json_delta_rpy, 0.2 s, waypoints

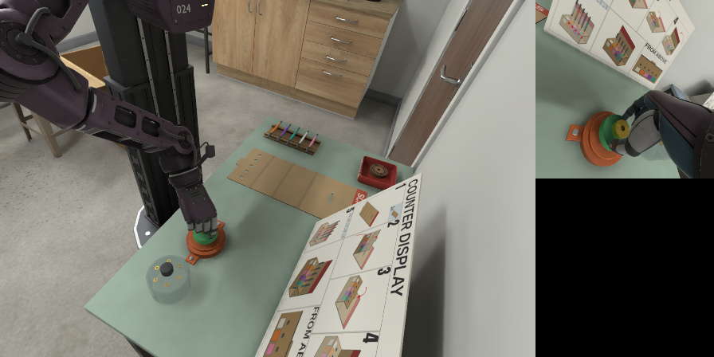R 405 -247 62, -1 0 -100, 97 -26 -1, 22, tips 13 15 105, 13 63 106, 6 36 59, -8 35 52, -18 33 47. Base. Camera 709 -490 598, -39 60 -70, 78 62 10

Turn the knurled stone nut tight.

{"arm": {"position": {"x": -0.3, "y": -1.6, "z": 0.3}, "rotation": {"roll": 0.2, "pitch": -0.8, "yaw": 54.0}, "thumb": {"thumb_x": 0.0, "thumb_y": 0.2, "thumb_z": 0.0}, "index": {"index_x": 0.0, "index_y": -0.3, "index_z": 0.0}, "middle": {"middle_x": 0.0, "middle_y": 0.0, "middle_z": 2.7}, "ring": {"ring_x": 0.0, "ring_y": 0.0, "ring_z": 2.0}, "little": {"little_x": 0.0, "little_y": 0.0, "little_z": 0.9}}}
